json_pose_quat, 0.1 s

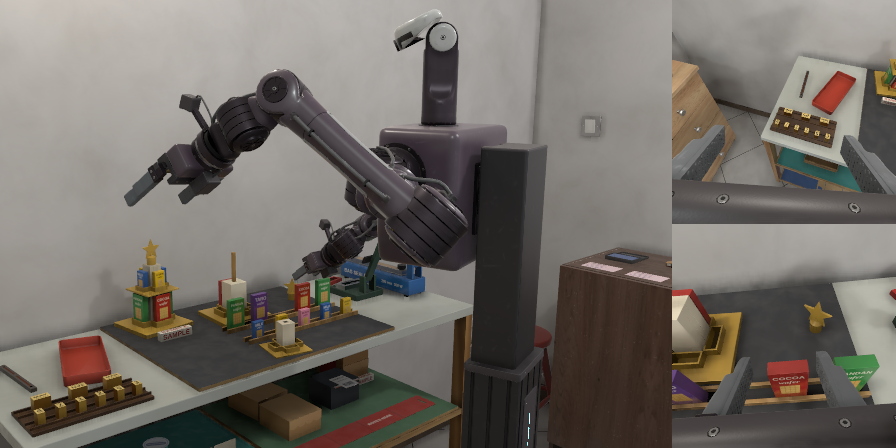R 552 -258 130, 79 -23 -56, -28 -96 0, 60. L 322 503 469, 80 7 -60, 1 -99 -11, 110. Base. Camera -529 1318 653, 52 -83 -19, -85 -53 1
{"right": {"position": [0.552, -0.258, 0.130], "rotation": [0.064, 0.876, -0.124, 0.462], "gripper": 0.060}, "left": {"position": [0.322, 0.503, 0.469], "rotation": [0.051, -0.894, 0.020, -0.446], "gripper": 0.110}, "base": [0.000, 0.000, 0.000]}

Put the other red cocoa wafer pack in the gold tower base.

{"right": {"position": [0.551, -0.262, 0.128], "rotation": [0.066, 0.874, -0.122, 0.465]}, "left": {"position": [0.323, 0.503, 0.468], "rotation": [0.051, -0.894, 0.020, -0.445]}}
